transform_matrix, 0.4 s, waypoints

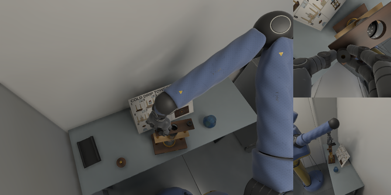R 554 -134 358, -1 0 -100, -88 -48 1, 18, tips 0 -21 175, 15 19 177, -15 20 177. Base. Camera 322 87 1342, 39 -25 -89, -56 -83 -1
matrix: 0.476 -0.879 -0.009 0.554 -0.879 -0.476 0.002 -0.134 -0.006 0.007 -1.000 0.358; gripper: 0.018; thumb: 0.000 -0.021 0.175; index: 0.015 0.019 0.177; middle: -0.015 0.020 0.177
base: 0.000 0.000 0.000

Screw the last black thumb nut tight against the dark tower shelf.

matrix: -0.270 -0.963 -0.003 0.554 -0.963 0.270 0.002 -0.136 -0.001 0.004 -1.000 0.358; gripper: 0.003; thumb: 0.000 -0.002 0.167; index: 0.015 0.006 0.172; middle: -0.015 0.005 0.171
